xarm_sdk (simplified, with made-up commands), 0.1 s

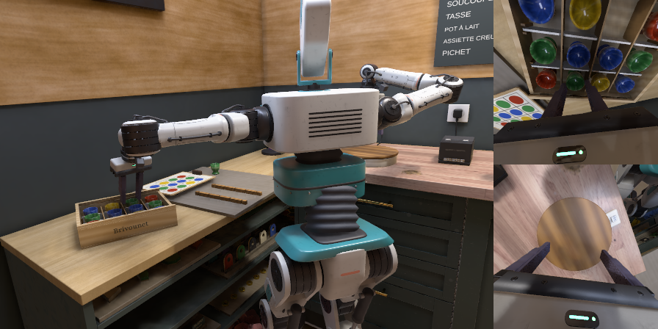R 338 -383 213, 0 0 -100, 0 100 0, 128. L 297 614 69, 30 16 -94, -48 88 0, 46. Base. Camera -888 473 457, 94 -24 -25, -26 -97 -5
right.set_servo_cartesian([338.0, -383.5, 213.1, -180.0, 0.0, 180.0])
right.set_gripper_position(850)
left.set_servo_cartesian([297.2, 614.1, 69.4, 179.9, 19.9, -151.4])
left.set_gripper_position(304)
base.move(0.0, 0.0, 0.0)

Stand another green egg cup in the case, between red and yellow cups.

right.set_servo_cartesian([337.9, -383.7, 212.8, -180.0, 0.0, 180.0])
left.set_servo_cartesian([296.6, 613.4, 67.0, 179.9, 19.9, -151.4])
left.set_gripper_position(403)
